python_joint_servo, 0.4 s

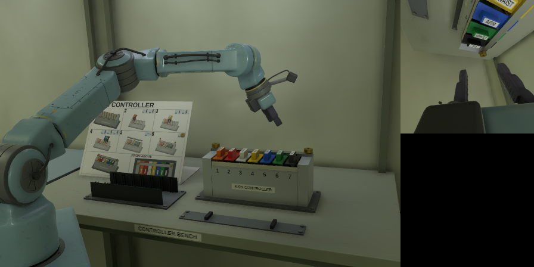R joints -47 66 -86 82 57 73 135, 723 74 257, 49 -10 -87, 21 98 0, 50. Torso joints 582. Camera 124 -851 482, 36 90 -23, 92 -38 -5
arm.servo_j([-0.822, 1.147, -1.503, 1.429, 0.998, 1.280, 2.356])
arm.gripper.move(0.050)
torso.move(0.582)

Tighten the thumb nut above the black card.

arm.servo_j([-0.846, 1.127, -1.514, 1.466, 0.979, 1.285, 2.341])
